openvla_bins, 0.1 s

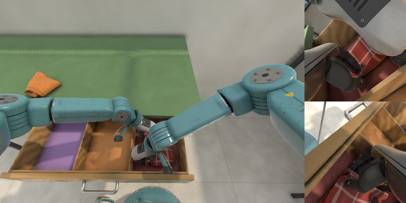R -20 238 558, 25 57 78, -97 14 21, 23, tips 15 26 124, 21 66 125, 4 64 124. L -21 159 614, -9 58 81, -100 -6 -7, 26, tips 15 -27 124, 21 -68 125, 4 -67 125. Base. Head 0 54. Camera 1287, 0 -58 -81

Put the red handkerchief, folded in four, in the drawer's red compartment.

128 126 125 128 128 128 75 128 128 128 128 128 128 129 129 128 127 126 126 128 128 128 66 128 128 128 128 128 128 128 128 128 128 128 128 128 128
